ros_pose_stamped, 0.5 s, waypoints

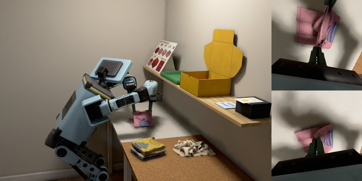R 545 -14 926, -9 -4 -99, 1 -100 4, 4. L 406 -12 927, 15 -3 -99, 0 -100 3, 4. Base. Camera -94 -2003 1636, 24 94 -25, 97 -25 1
right_pose: {position: {x: 0.5449, y: -0.0144, z: 0.9263}, orientation: {x: 0.999, y: 0.002, z: -0.046, w: 0.021}}
right_gripper: {position: 0.0041}
left_pose: {position: {x: 0.4063, y: -0.0116, z: 0.9266}, orientation: {x: 0.997, y: -0.001, z: 0.076, w: 0.013}}
left_gripper: {position: 0.0040}
base: {forward: 0.0000, left: 0.0000, turn_left: 0.000}

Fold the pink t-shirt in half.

right_pose: {position: {x: 0.5388, y: 0.0167, z: 0.9099}, orientation: {x: 0.998, y: 0.001, z: -0.043, w: 0.041}}
right_gripper: {position: 0.0062}
left_pose: {position: {x: 0.4006, y: 0.0195, z: 0.9105}, orientation: {x: 0.997, y: -0.002, z: 0.074, w: 0.033}}
left_gripper: {position: 0.0057}
base: {forward: 0.0000, left: -0.0002, turn_left: 0.000}
